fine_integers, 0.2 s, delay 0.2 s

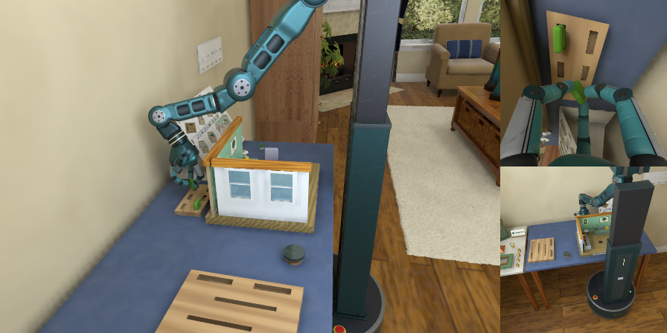R 455 187 73, 4 -17 -98, 94 -32 10, 25, tips 0 -26 152, 9 5 147, -23 13 153. Base. Camera -2 1139 631, 22 -87 -44, -97 -22 -5
45477,18693,7325,24248,17196,-1008,2494,0,-2562,15218,891,514,14713,-2287,1320,15261,0,0,0

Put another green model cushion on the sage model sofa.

49048,18031,8265,18542,21647,-20,1024,0,-1445,14807,898,476,14716,-791,481,14647,-12,-1,1
